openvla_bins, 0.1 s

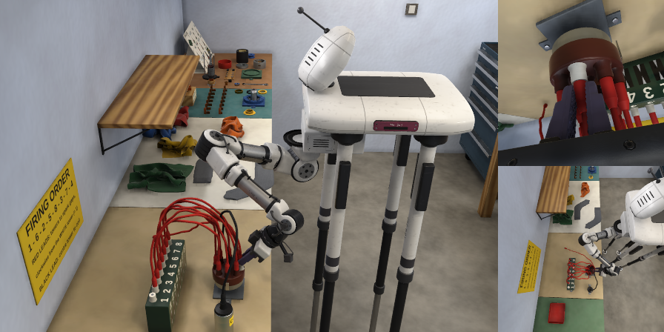R -18 299 1658, -64 59 49, -22 48 -85, 12. Base. Camera 1202, 0 -87 -49

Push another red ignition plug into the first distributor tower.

128 128 128 128 129 128 1 128 128 128
